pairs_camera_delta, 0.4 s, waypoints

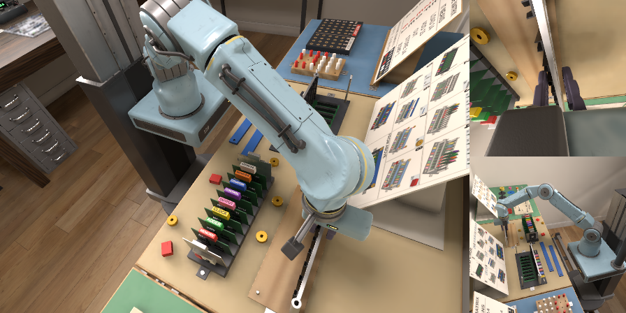R 157 137 506, 12 64 76, 88 29 -38, 21. Base. Camera 567, -11 -64 -76

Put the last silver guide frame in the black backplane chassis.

grip=-21
